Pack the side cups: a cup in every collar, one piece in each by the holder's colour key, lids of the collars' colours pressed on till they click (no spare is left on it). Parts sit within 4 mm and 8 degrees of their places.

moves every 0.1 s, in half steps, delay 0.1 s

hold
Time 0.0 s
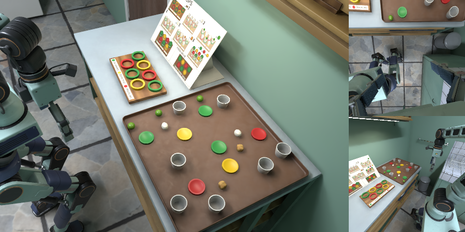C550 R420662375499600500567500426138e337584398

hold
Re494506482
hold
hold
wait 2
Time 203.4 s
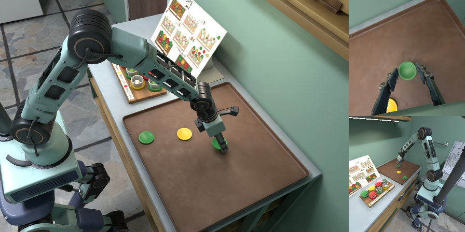C550 R548712405535593512533500406058e452595385

R455428546500490500500
R439452563500490500500
R430478571500488500500
R427496576500486502500
R424500578500486502500
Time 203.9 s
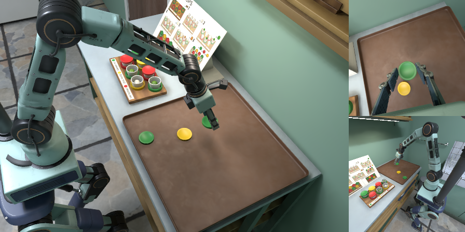C550 R533699420535592516542499409058e437587388

R424504578500486502500
R424504578502486500500
R424504578502486500500
R424502578500486502500
R424502578500486502500
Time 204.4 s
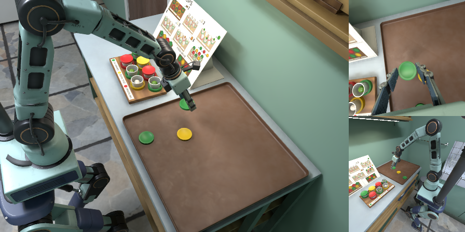C550 R512700441532593520554499416058e427584392

R424504578501484502500
R424504578502484500500
R424504578500486500500
R424502578500486500500
R424504578501486502500
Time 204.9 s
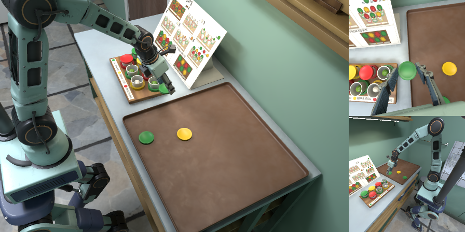C550 R492701462529593524564499424058e421584397

R423504577501486502500
R423504577500486500500
R424504578500488500500
R427504576501488502500
R431504569501490502500
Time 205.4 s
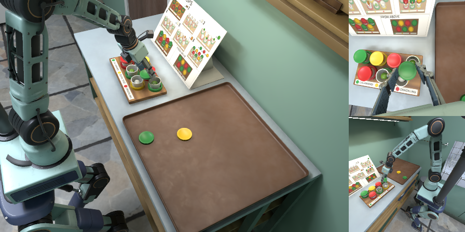C550 R471702483526593527573499432058e419585404

R439502561502492500500
R450502549
R464502536
R478502521
R491500510
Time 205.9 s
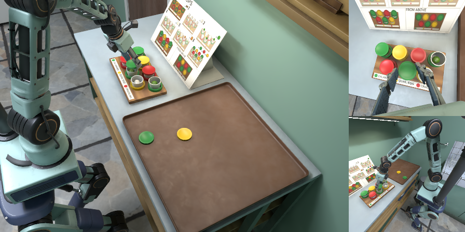C550 R457702497525593528576500435058e418586410

R497500503
hold
R500500500
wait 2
R500514498
R501528496
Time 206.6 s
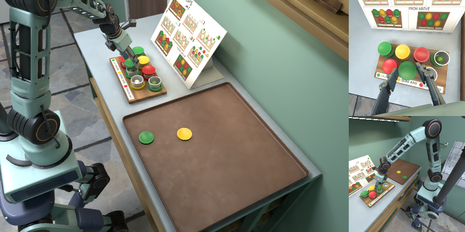C550 R457703498524593529576500435058e418587411

R500530498
R500524500
R500520500
R500518498
R500518500
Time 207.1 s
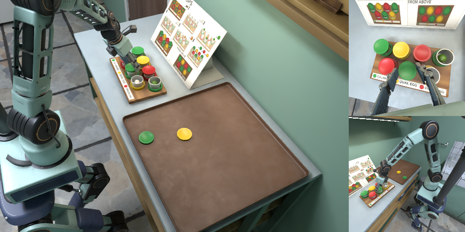C550 R457710497524593529576500435058e419588414

R500518500
R498522500e512506511
R498528500498500501500
R500528500
R500524500
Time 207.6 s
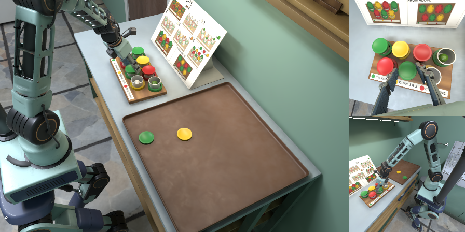C550 R457711497525592530576500435058e420588415

R500510500
R500494500
R500476500
R500462500
R500474500
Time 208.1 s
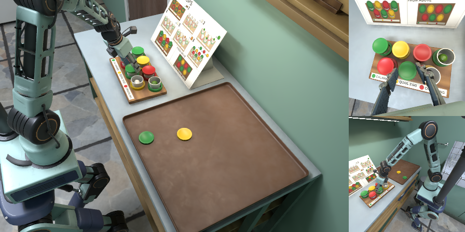C550 R457707497524593528576500435058e420587412

R500492500
hold
hold
R502512500
R501524502
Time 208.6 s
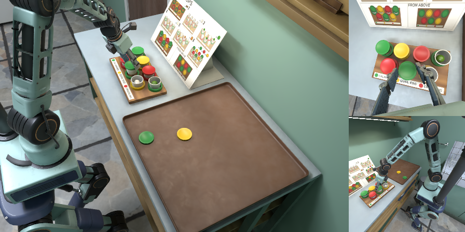C550 R457706497524593528576500435058e420587412

R500524500
R498514500500500500510
R500508500500500500509
R500506500
hold
